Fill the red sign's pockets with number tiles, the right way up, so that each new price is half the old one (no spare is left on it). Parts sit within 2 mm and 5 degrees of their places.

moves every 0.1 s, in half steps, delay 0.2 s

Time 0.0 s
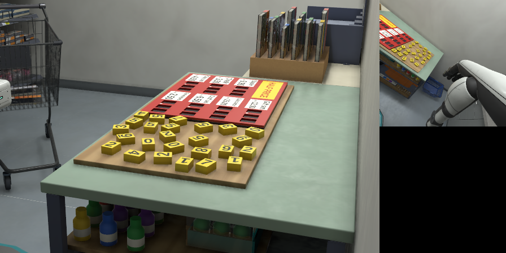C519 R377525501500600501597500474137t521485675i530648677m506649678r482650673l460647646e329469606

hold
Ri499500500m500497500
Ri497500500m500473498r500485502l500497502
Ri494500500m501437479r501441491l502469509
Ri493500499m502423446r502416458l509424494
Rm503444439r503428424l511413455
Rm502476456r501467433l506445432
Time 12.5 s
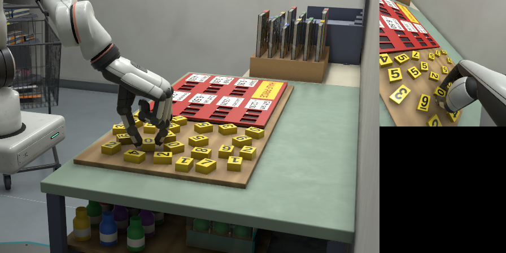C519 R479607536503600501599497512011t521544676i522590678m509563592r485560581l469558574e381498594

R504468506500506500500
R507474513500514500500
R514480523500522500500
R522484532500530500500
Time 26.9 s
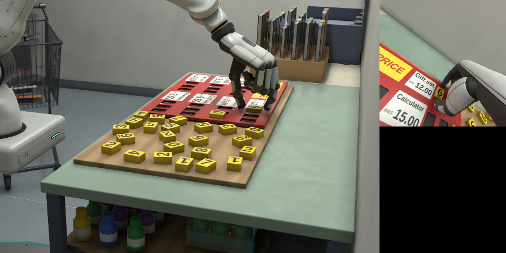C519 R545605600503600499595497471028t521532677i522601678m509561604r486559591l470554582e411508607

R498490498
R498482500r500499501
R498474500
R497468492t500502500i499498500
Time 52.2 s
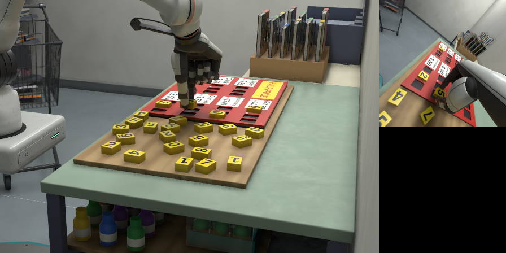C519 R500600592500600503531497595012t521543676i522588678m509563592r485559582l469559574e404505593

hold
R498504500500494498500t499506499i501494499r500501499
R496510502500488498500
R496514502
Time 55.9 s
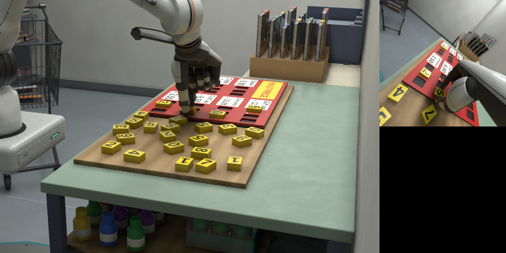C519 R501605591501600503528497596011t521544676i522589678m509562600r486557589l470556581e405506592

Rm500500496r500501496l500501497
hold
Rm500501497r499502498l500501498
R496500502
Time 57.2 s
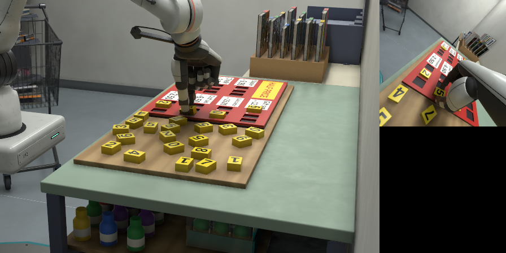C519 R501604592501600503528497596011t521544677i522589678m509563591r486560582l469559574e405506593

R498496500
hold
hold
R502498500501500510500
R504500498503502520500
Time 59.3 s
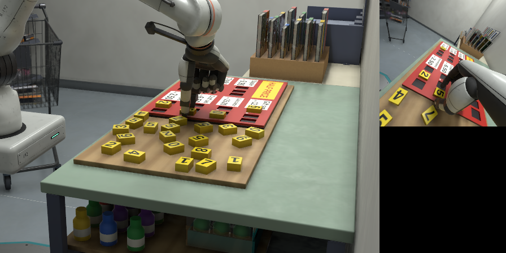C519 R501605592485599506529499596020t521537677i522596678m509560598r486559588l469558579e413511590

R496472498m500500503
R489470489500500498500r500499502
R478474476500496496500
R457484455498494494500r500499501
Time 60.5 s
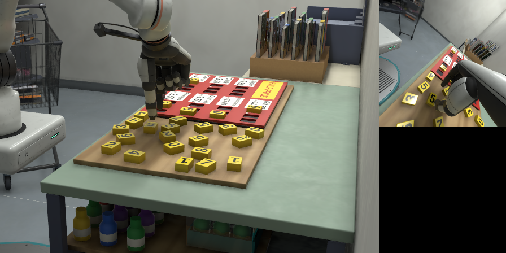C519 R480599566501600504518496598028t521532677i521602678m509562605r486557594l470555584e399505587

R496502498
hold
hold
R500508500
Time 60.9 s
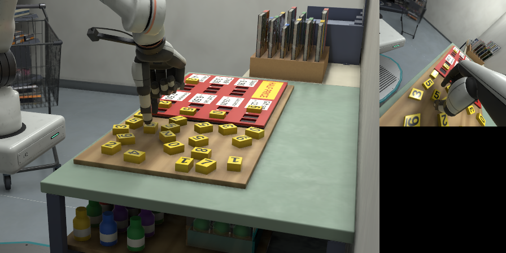C519 R478600564501600504516496599028t521532677i521602678m509562605r486557594l470555584e398505586

R500518500500498500500
R498522502
R498520502t500502500i500496500
R498516500t501505499i501495499m499500500r500500499l500500499
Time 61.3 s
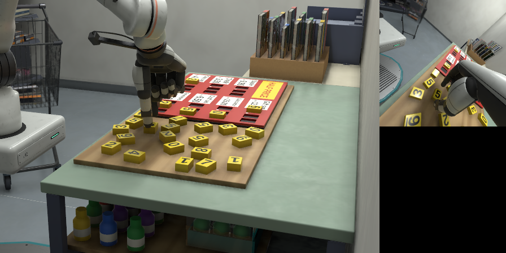C519 R478603564500600503516497599028t521532677i521602678m509562605r486557594l470555584e399505585

R498514500t500503500i500496500m499500501r500500501l501500500
R498508500t500505500i500494500
R498504500i499496500r500500501
Rt500504500i500494500
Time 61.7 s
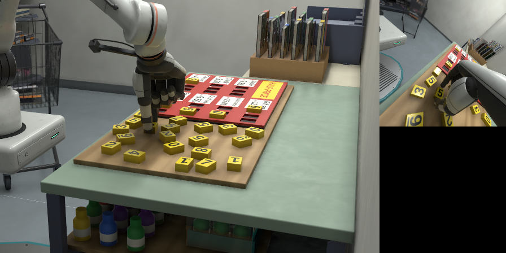C519 R478606564501600503516496599023t521536676i522598678m509562605r486557593l470555584e400506584

Rt500501499i500497499
Rt501504499i501494499m500500498r500500497l500500498
Rt501506499i501493498m500500495r500500496l500500496
Rr500500496l501500496
R498490502m500500495r500500496l501501496
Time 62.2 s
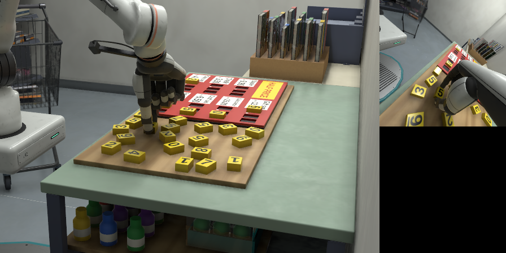C519 R478607564501600503516497599019t521538676i522594678m509561604r486557593l470555583e400506584

R498482502m500500496r500500496l501501496
R498472500m500500496r500500496
R498466500500502500500t500507498m500500496r500501496l500501497
R498470504500510500500m500500496r499501496l500501497
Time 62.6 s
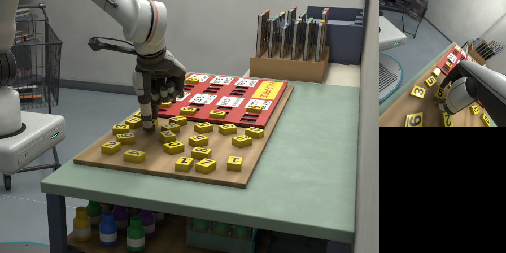C519 R478605564501600503516497599018t521538677i522593678m509562598r486557587l470556578e399506585

R499478510500522500500
R499488516500540500500i500494499m500501497r499501498l500501498
R498490522500556500500
R498490526500564498500t501506499m500501498r500502498
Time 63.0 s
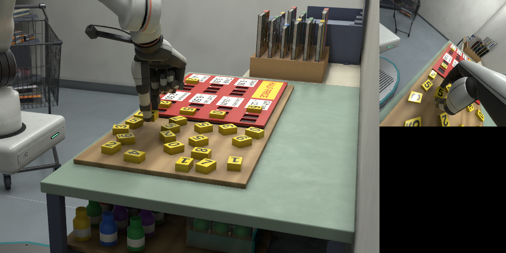C519 R479599565501600503527497596018t521539676i522594678m509562594r486558583l470558575e396504587

R500490528500568498500
R500492530500566498500
R500494530500564496500
R500496528498558496500
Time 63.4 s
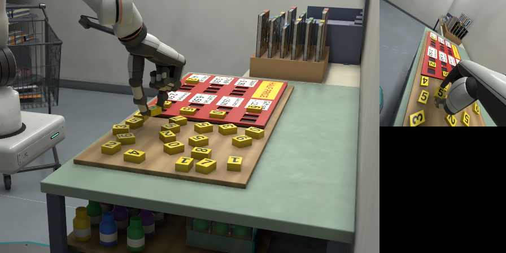C519 R479598571501600503569497573019t521539676i522594678m509563591r486559581l469558574e383498596

R500496528498554496500
R500496530498548498500
R500498530500542498500
R500500528500538498500
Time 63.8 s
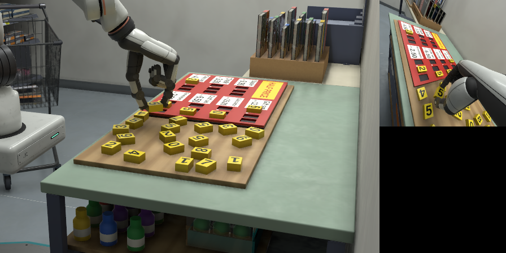C519 R479598577502600502593497537019t521539676i521594678m509563591r486560581l469558574e368496607

R500500528498534498500
R502498528498528498500
R502500528500526500500
R500502528500524500500
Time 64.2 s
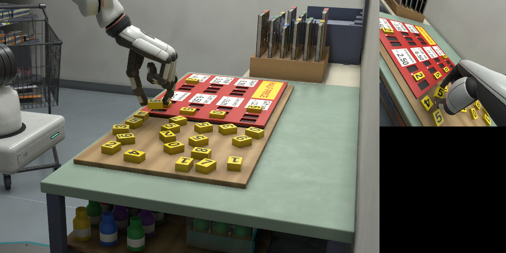C519 R480598583503600501599497511019t521539676i521594678m509563591r486560581l469558574e358497612

R502500528498522498500
R502502528500522500500
R502502528500520500500
R502502526500520500500
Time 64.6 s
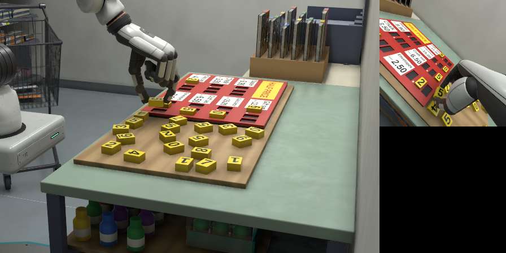C519 R480598589503600499600497493019t521539676i521594678m509563591r486560581l469558574e352498612

R500502526500520500500
R500504524500518500500
R501504520500514498500
R501502512500510498500
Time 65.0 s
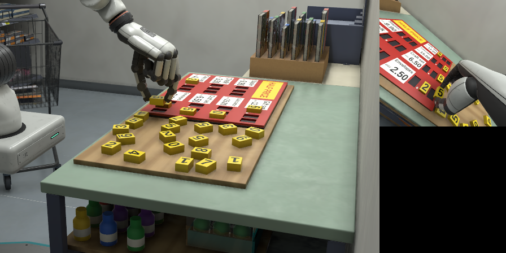C519 R481599595503600499597497478019t521539676i521594678m509563591r486560581l469558574e350498610

R502502506502506500500
R500502504
hold
Rt500506499
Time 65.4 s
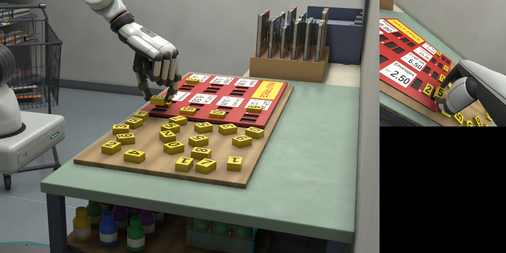C519 R481600597503600499596496472019t521539676i521594678m509563591r486560581l469558574e350498609

hold
hold
hold
R500500498
hold
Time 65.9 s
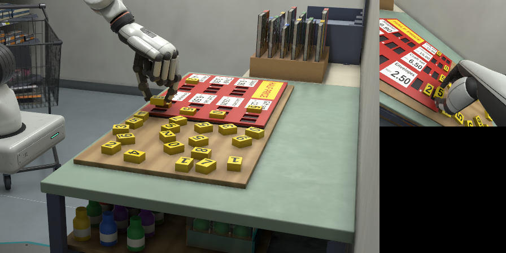C519 R481600597503600499596497472019t521539676i522594678m509563591r486560581l469558574e350498609

R500500498
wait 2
R500504500
R500512500
R498516500
R498516500
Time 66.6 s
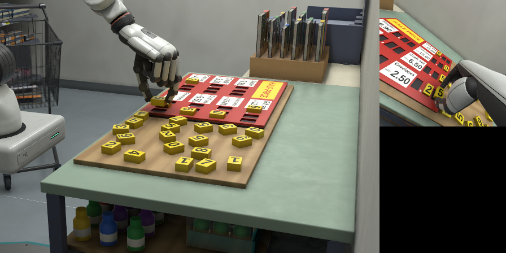C519 R481601597503600499596496472019t521539676i522594678m509563591r486560581l469558574e350498609

R500512500
R500508500t500504499i501495499
R500504498t500501500i500498500
R498502498t500499500i500501500
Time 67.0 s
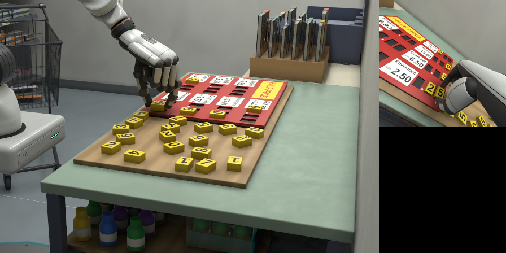C519 R481604597503600499596497472019t521539676i522594678m509563591r486560581l469558574e352497609

Rt500499500i500501500
R500500500t500498500i500502500
Rt500498500i500503500
Rt500495500i500505500m500500502r500499502l500499502
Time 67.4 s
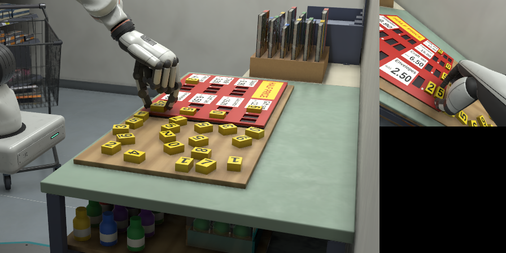C519 R481605597503600499596497472021t521537677i522595678m509563591r486560581l469558574e352497609

Rt500496500m500500503
Rm500499510r500498509l501498507
Rm500499510
R498494500m500498506
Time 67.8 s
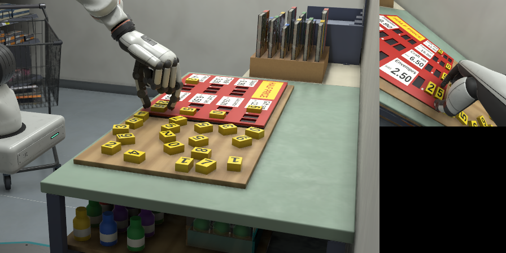C519 R481605597503600499596497472027t521533677i522600678m509563593r486559583l469557575e352497609

R498486500m500500503r500500503l500500502
R498478500m500500503r500500503l500500503
R498474496500502500500t500503500i499496500m500501504r500500503l500500503
R491474483500506500500t501502500i500496499m500501502
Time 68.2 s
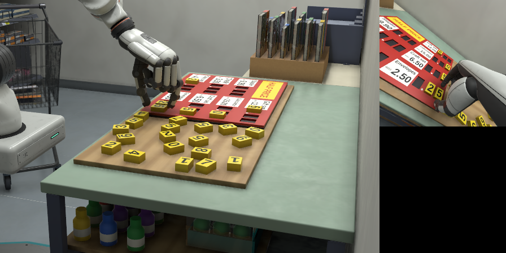C519 R481603597504600499596496472028t521532677i522601678m509561602r486557591l470556582e352498609

R481478464500510500500t501506499i501493498m500501498r500500498l501500498
R467486435500516500500t500499500i500498500m500500501r500500501l501500501
R454496412500522502500t500503500i500497500m499500500r500500499l501500500
R452506410500524502500t500504500i500495500m500500496r500501496l500501497
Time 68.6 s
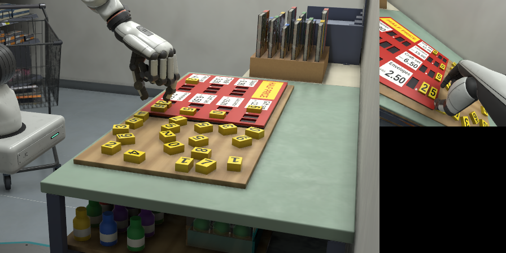C519 R478598592504600499594496466022t522536676i522595677m509562604r486557592l470556583e348498610

R458508419498522500500t500501500i499500500m500500501r500500501l500500501
R468512442498516500500m500500502r500500502
R481512464498510502500l500500502
R491508483i500501500l500500501
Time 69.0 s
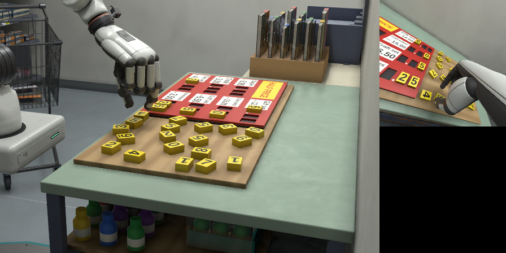C519 R469599574504600500587496451019t522538676i522594678m509561603r486557592l470556583e343500615

hold
hold
R500500500
R500502500
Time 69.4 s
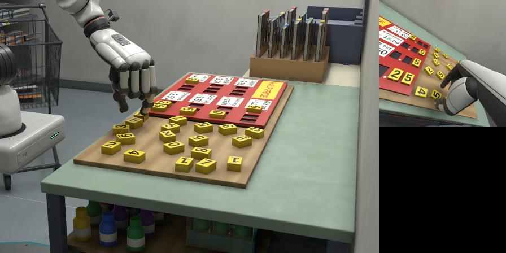C519 R467600571503600499586497449022t521537676i522596678m509561605r486557594l470556585e343500616

R500508500
R500516500
R500522500
R500524498t500502500i500498500
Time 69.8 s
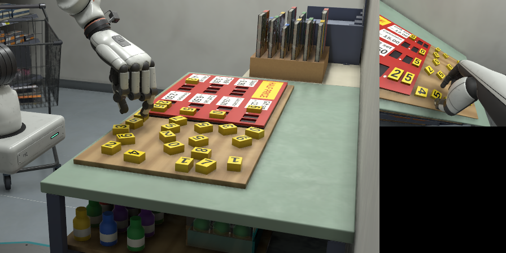C519 R467601571503600499586497449022t521537676i522596678m509561605r486557594l470556585e343500616

R500520498r500500499
R500514500t500505499i500495499m500500496r500500496l501500497
R500508500t500503500i500496500m500500501r500499500l501500500
R498504500t500503500i500496500r500500501
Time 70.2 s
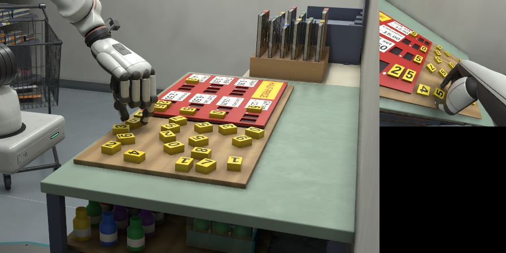C519 R468606571503600499586497449019t522538676i522595678m509561605r486557594l470556585e346499615

Ri500497501l500500502
Rt500503500i500496500m500501501
R500500498i500495500
Rt500503501
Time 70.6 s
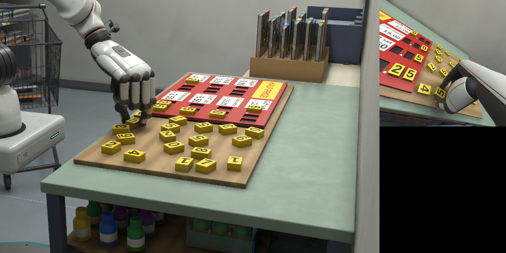C519 R467607571503600499586497449014t522541676i522591678m509561606r486557594l470556585e346499615

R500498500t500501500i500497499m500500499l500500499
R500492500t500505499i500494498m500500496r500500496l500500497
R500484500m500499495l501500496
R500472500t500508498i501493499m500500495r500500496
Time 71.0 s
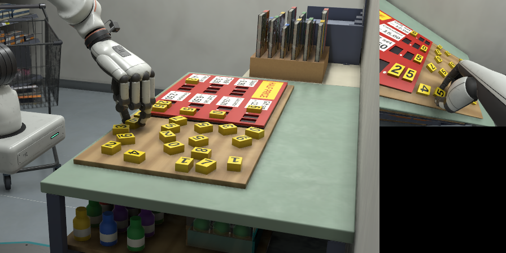C519 R467607571503600499586497449012t522542677i522588678m509562605r486557594l470556584e346499615

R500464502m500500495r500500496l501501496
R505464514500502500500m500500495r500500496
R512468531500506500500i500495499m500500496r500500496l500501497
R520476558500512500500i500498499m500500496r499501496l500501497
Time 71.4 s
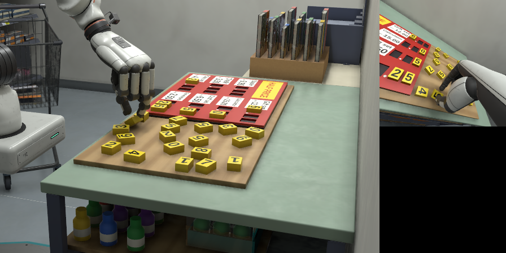C519 R468601572503600498586496449004t522548675i523582677m509562599r486557588l470556580e344500616

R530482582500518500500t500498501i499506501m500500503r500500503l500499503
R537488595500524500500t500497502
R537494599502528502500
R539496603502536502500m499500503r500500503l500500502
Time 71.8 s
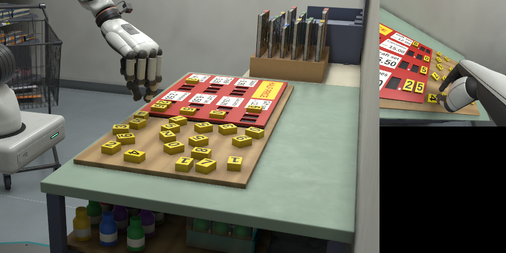C519 R473596586503600497580496440003t522548675i523582677m509562597r486557587l470557579e342500610

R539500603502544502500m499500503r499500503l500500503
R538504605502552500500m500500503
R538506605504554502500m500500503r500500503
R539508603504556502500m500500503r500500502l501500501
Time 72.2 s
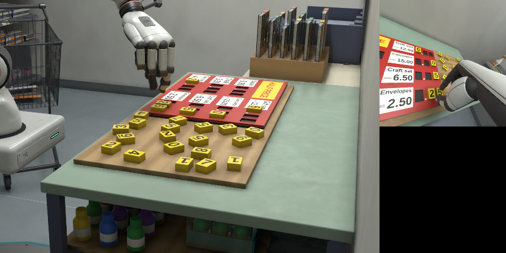C519 R480595605503600496562495422007t522546677i522586678m509562601r486557591l470556582e359497606

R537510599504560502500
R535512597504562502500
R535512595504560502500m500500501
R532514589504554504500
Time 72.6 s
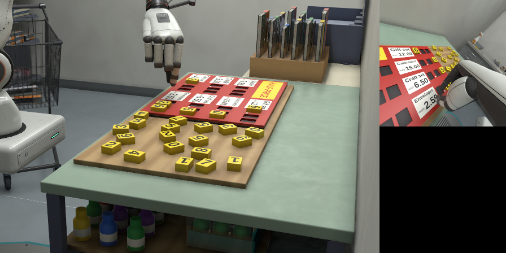C519 R489596630502600495517495402007t522546677i522586678m509562605r486557594l470556584e386499617

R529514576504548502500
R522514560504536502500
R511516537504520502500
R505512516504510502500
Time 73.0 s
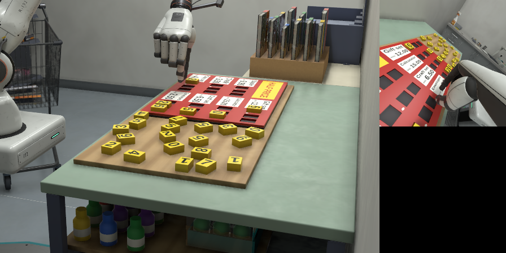C519 R496598648500600495478495403007t522546677i522586678m509562606r486557594l470556584e409511632

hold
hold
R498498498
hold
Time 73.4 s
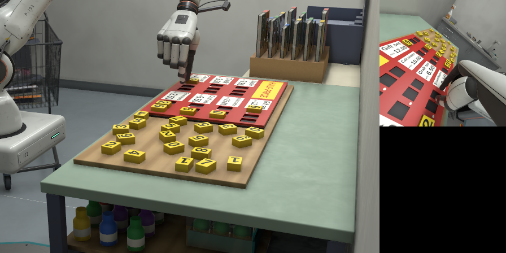C519 R498600652499600496471496404007t522546677i522586678m509562606r486557594l470556584e415516636

R495490490500494498500t500494500i499506500
R490478475500486498500t500490500i499510500
R482472451500472500500
R473478424500456500500
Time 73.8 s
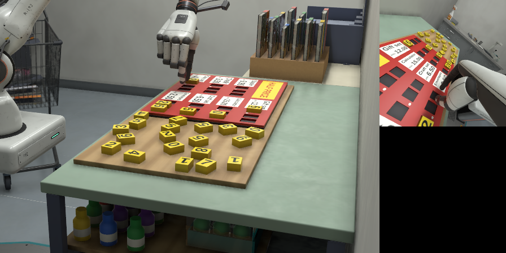C519 R497599650499600496475496403011t522544677i522589678m509562606r486557594l470556584e414515636

R467484407500444500500
R463488403500440500500
R463492399498440498500
R461496397498438498500
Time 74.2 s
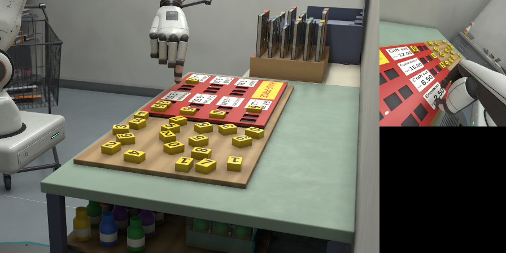C519 R492595634500600497509497400021t521537677i521596678m509562606r486557594l470556584e398504625

R460500395498440500500
R460502391498442498500
R462502391498446498500
R462504393496452498500
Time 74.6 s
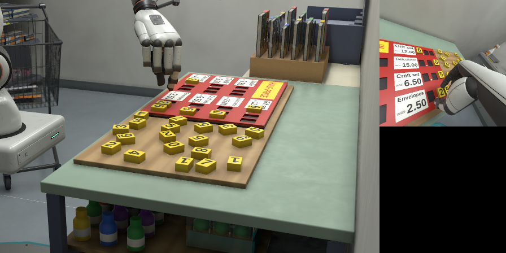C519 R485595615501600498548498412021t521537677i521596678m509562606r486557594l470556584e373496610

R462506393496460498500
R462508395498468498500
R465510399498476498500
R470510410498482498500
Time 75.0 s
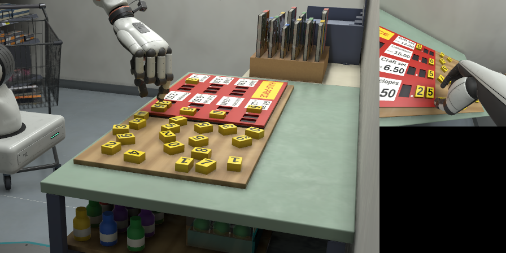C519 R476597590502600499578498438022t521537677i521596678m509562606r486557594l470556584e350498607

R475510426496488500500
R484510451496492500500
R490510473
R495506488
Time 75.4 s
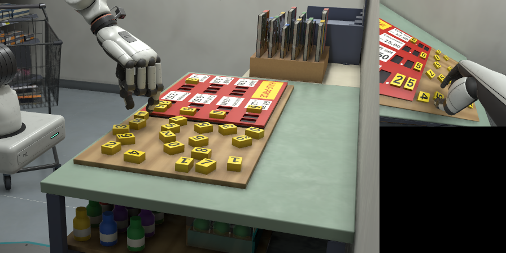C519 R471599574503600499585497448022t521537677i521596678m509562606r486557594l470556584e345499614

hold
hold
hold
R500508500
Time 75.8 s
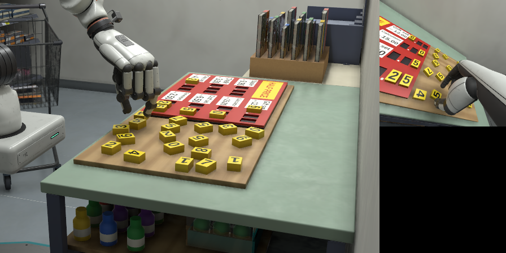C519 R469601570503600498586497449022t521537677i521596678m509562606r486557594l470556584e346499615

R500516500500498500500
R500522500
R500522500t500503500i500498500
R500520500t500505499i500497499m500500499r500500499
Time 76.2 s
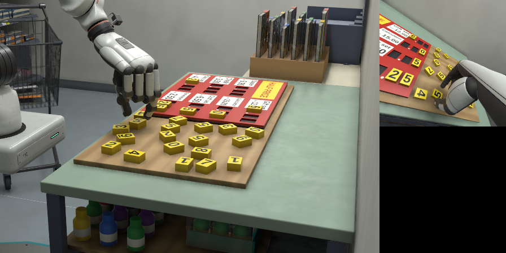C519 R470603570503600498587497450022t521537677i521596678m509562606r486557594l470556584e346499615

R500514500t500508499i500495499m500500496r500501496l500500497
R500508498t500505500i500496500m499500500r500500501l500499500
Ri500495501m500500501r500500501
Rt500499501i500498501l500500502
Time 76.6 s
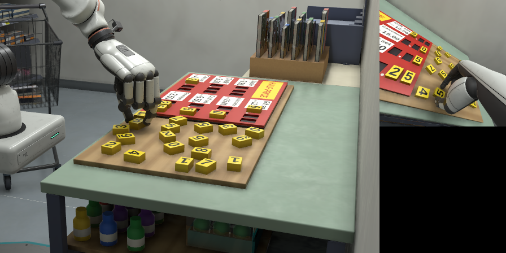C519 R470607571503600498587497450014t522542676i522592677m509562603r486557592l470556583e349498614

R498500500t500498500i500495500
Rt500504499i500497499
Rt500507498i500494498m500500496r500500496l501501496
R500498500
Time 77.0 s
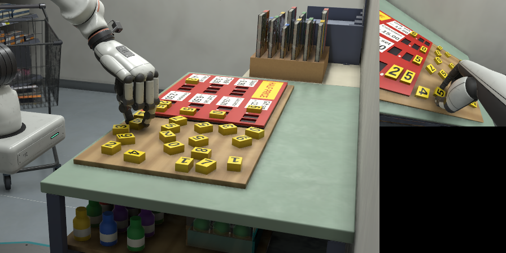C519 R470607570503600498587497450013t521542677i522589678m509562605r486557594l469556585e349498614

R500492500t501508498i501494498m500500495r500500496
R500482500m500500495r500500496l501501497
R500472500r500500496l501501497
R500464502m500500496r500501496l500501497
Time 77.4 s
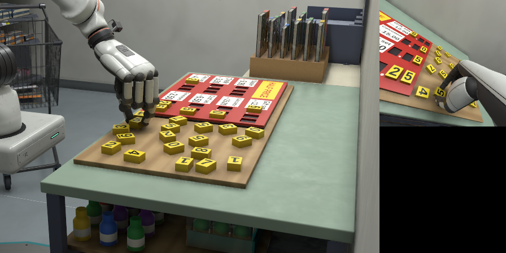C519 R470606570503600498587497450011t521544676i522589678m509562601r486557590l470556581e348498614

R503462514500502500500t500506499m500500496r500501496l500501497
R510468531500506500500
R522476558500512500500m500500496r499501497l500501497
R528482582502518500500
